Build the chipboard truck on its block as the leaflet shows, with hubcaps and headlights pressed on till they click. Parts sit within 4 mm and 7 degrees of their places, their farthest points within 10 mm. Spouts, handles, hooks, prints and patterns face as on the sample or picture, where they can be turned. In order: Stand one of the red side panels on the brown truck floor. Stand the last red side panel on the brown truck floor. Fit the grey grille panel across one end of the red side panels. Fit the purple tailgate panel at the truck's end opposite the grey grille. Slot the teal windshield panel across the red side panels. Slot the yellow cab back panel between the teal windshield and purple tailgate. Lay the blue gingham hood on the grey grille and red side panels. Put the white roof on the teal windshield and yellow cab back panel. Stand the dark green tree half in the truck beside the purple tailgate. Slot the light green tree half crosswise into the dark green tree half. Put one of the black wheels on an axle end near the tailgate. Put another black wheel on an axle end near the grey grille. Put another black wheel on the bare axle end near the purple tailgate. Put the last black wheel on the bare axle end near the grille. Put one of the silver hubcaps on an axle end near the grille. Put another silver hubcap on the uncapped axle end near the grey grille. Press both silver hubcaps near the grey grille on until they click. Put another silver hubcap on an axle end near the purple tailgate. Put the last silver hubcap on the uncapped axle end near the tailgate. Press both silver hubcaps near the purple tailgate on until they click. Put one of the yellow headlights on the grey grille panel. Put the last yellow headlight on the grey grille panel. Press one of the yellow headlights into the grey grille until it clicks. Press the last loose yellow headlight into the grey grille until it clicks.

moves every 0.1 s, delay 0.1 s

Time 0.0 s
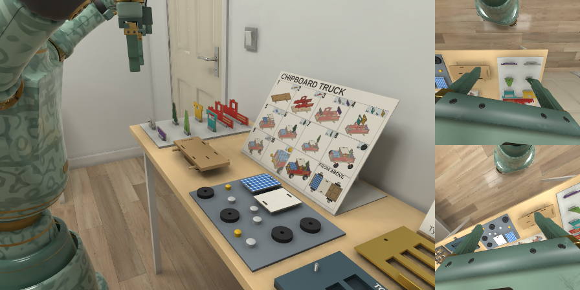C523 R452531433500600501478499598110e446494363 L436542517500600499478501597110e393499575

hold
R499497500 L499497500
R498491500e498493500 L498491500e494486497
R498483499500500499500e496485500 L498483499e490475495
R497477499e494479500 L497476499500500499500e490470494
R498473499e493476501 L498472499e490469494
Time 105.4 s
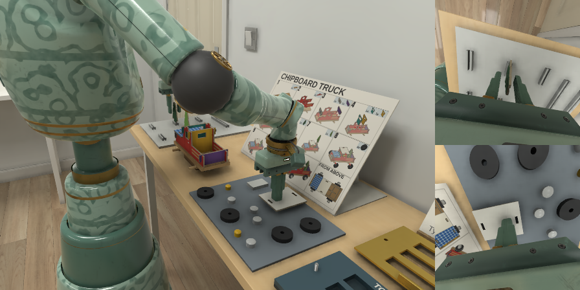C523 R536609419501600501410501457000e493527367 L456600565500600499589500545028e399504586

L501499500500500500500
hold
hold
hold
R502496501500500500526
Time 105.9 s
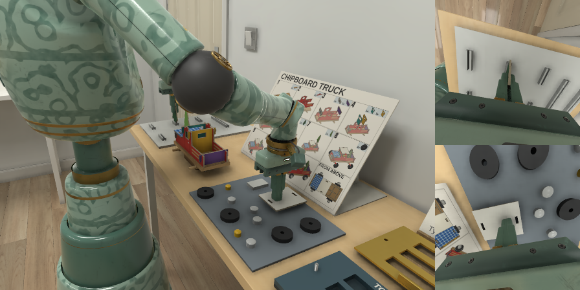C523 R536609419501600501410501457000e493527367 L456600565501600499589500545003e399504586

R503491501500500500540
R506490502500500499540
R508493503500501499540
R507495503500501500540
R506497502500501500530
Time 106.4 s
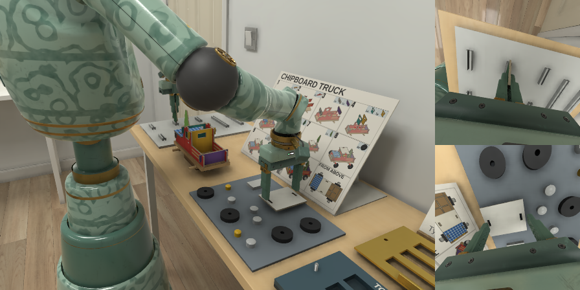C523 R539605420501600501409501458095e495526368 L457599565501600499589500545003e399504586

hold
hold
hold
hold
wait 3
R500506500501500500500
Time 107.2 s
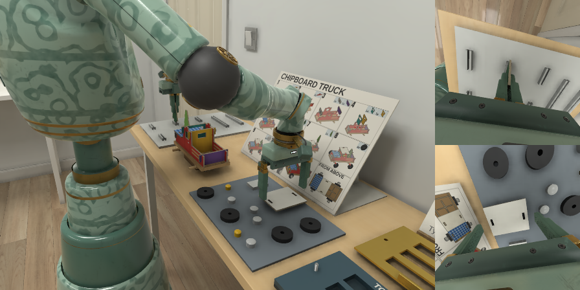C523 R540605421501600501409502458110e495525369 L457600565500600499589500545003e399504586

R499512500
R499513500
R500510500
R500506500
hold
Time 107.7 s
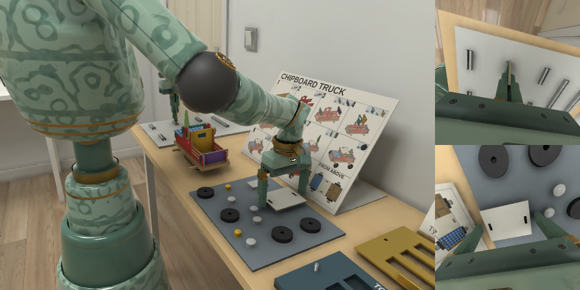C523 R540610421501600502409502458110e494527370 L457600565500600499589500545003e399504586

hold
R499499500500500500460
R499499500500500500460
R500500500500500500460
R500500500500500500490
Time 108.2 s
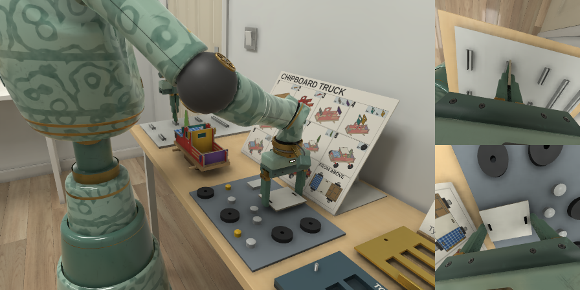C523 R540610421501600502409502458091e494528371 L457600565500600499589500545003e399504586

R500500500500500500490
R500500500500500500490
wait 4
R500489499
R498479501
R490472511
R479471523500500501500
R469473534
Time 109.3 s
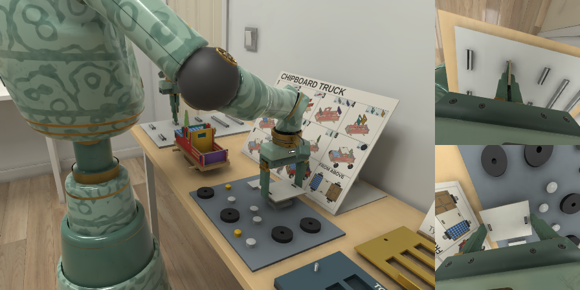C523 R538603423501600502409502458091e495525368 L457600565500600499589500545003e399504586

R461477542
R458479545
R458479546
R459479546500499501500
R459479545
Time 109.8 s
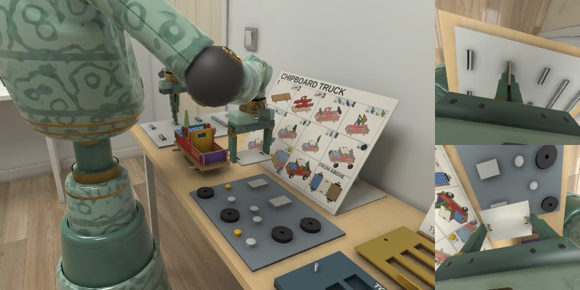C523 R519590444501600502409501458091e498526375 L457600565500600499589500545003e399504586

R459479545
R459479545
R458479545
R459480545
R464486540
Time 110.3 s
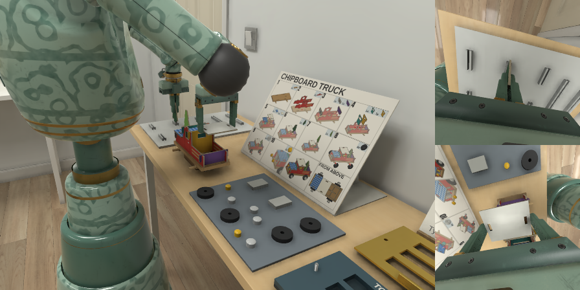C523 R496579469499600502409500458091e501526396 L457600565500600499589500545003e399504586

R470494533
R481507519
R493516507e488513505
R498516500
R500509499
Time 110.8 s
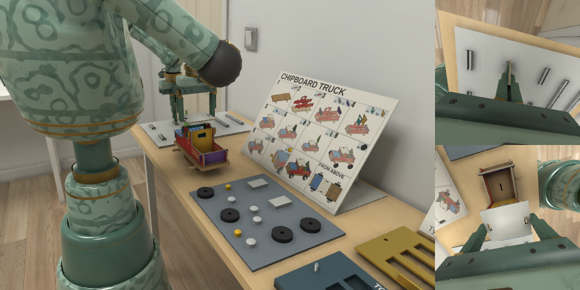C523 R483579483499600501409499458091e498528412 L457600565500600499589500545003e399504586

hold
R501501500
hold
hold
hold
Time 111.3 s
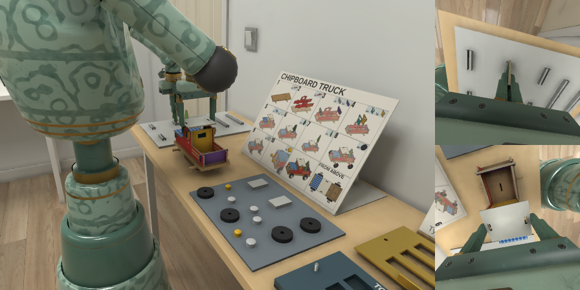C523 R484582483499600502409500458091e497529411 L457600565500600499589500545003e399504586

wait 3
R500501500
R501502501500500499500
R501502501
R501502500
R500503500
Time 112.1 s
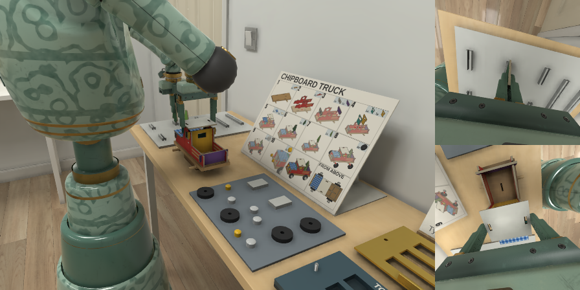C523 R484582484499600502409500458091e497530412 L457600565500600499589500545003e399504586

R500503500
R500502500
R500503500
R500504500
R499505499
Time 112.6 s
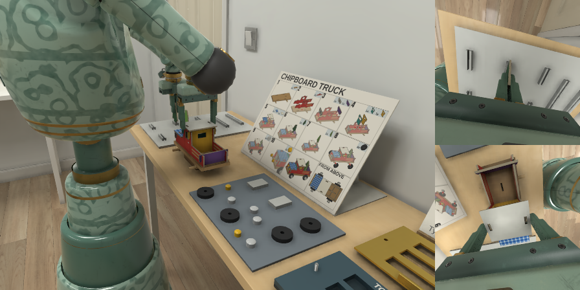C523 R484584484500600502409500458091e496530412 L457600565500600499589500545003e399504586

R499506499
R500506500
hold
R500499500
hold
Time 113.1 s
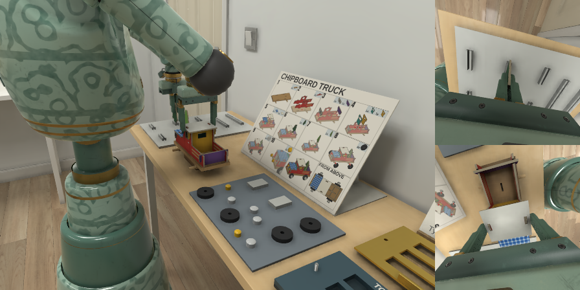C523 R484585484499600502409500458091e496531412 L457600565501600499589500545003e399504586

hold
hold
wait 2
R499500499500500500515 L500492500
R499498499 L500482499
R500487499 L500473496
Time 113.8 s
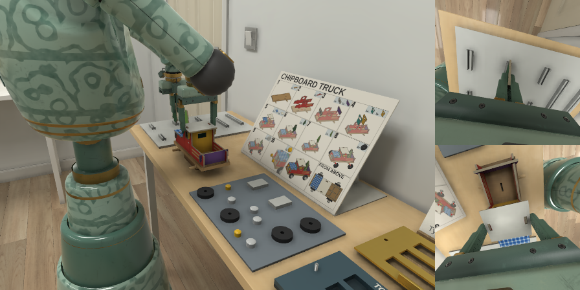C523 R484585484499600502409500458099e496531411 L457598565500600499589500545003e399503587

R501476498500501500500 L502469489
R500475489499508503500 L506473469
R500482478499516507500 L510479450
R500496466498525510500 L512482439500501500500
R500508458497531512500 L512482437
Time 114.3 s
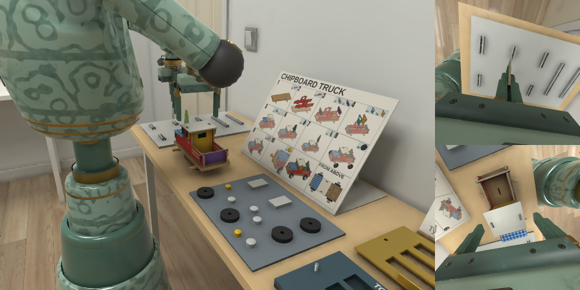C523 R484576479495600501405496468106e501526407 L459585553500600499589500545003e401501587

R499514455496534513500e495507450 L512482438
R499515455494534514500e491506451 L514483439500500500500
R500515455492533514500 L518483440
R500515455491532514489 L520482440500501500500
R500514455489532514500 L522482441
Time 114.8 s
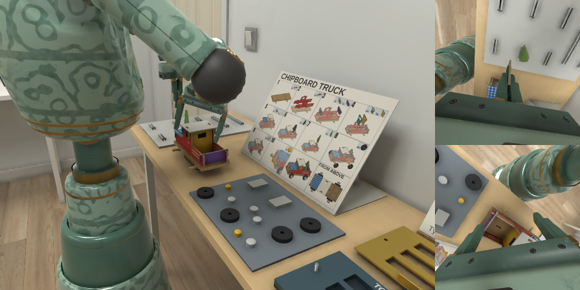C523 R484582456472596503408472529106e498528382 L466575520500600499590500544003e423514579

R500514455487531514482 L525483442
R500514455486530513500 L528483443500500500500
R500514455484530513488 L530482444
R500513455483529513500 L531482445
R500513455482528514491 L531483446500501499500e541491450
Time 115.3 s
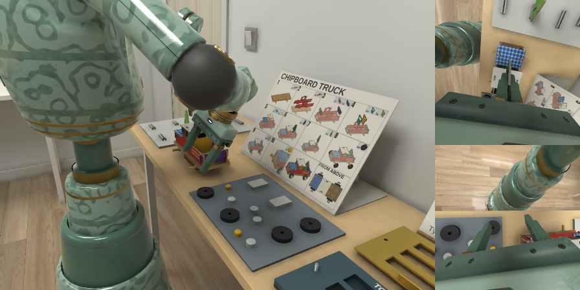C523 R484590432450586504450467580071e493524363 L479566489500600500590500543003e455516557

R500513455480527514500 L531487448e532494449
R501512457479525513500 L528496454
R501510464482520511500 L518520470
R500507474487515508500 L507543488
R500504486492508504500 L499551502
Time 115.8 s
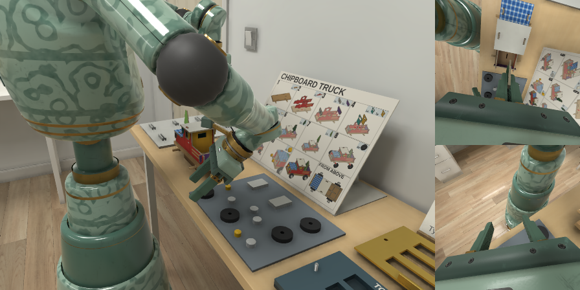C523 R485597409431572505499492600062e490520354 L493564464499600501591500542003e470514532

R500501496 L496547507e478532500
L496538508499501500500e481525501
L497529507
L498518504500500500500
L498509502
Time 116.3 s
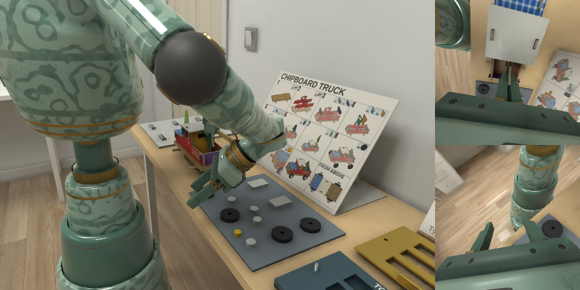C523 R485598405429570505507500600062e490519353 L493586466500600500591501542003e461528531

L499503501
hold
hold
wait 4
L499501500
L498503500499499499500
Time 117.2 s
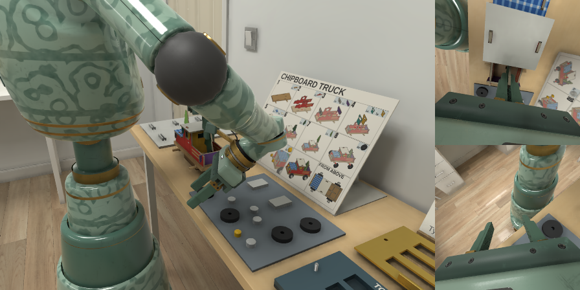C523 R485598405429570505506499600062e490519353 L492588466500600500591500542003e460529531

L498504501499498499500
L498505501499498500500
L498505501499498500500
L498503500
L499502500
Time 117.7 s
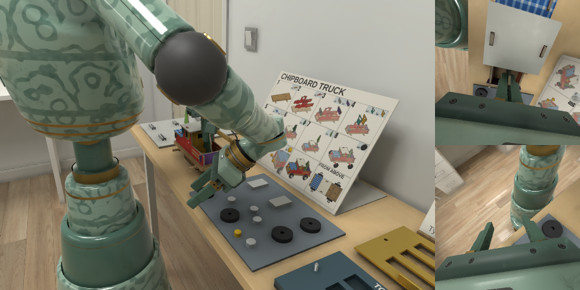C523 R485598405429570505506499600062e490519353 L492591467500600498589501545003e458531532

L500502500
L500503500
L500504500
L499506500
L499506500
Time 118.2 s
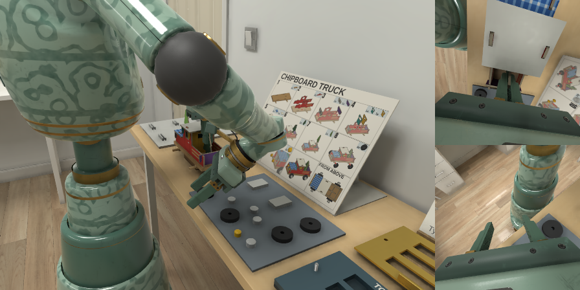C523 R485598405429570505506499600062e490519353 L492592467500600498589500545003e457531532

L500507500
L500506500
hold
L500500500
hold
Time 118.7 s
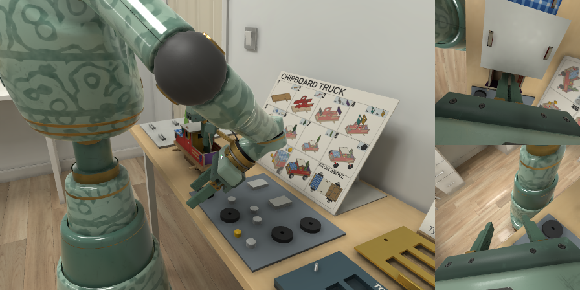C523 R485598405429570505506499600062e490519353 L492594466500600498589500545003e457532531

hold
hold
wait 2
L499500500500500500512
hold
hold
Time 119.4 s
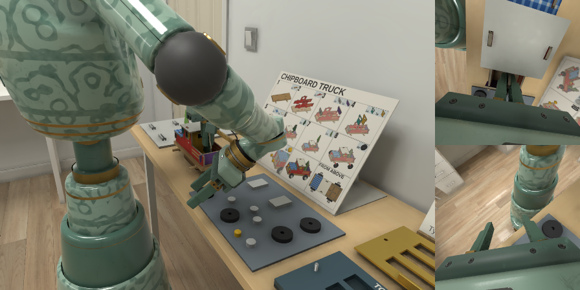C523 R485598405429570505507499600062e490519353 L492594467500600498589501545016e457532531

hold
L500493500
L500480500
L500469501
L500461502
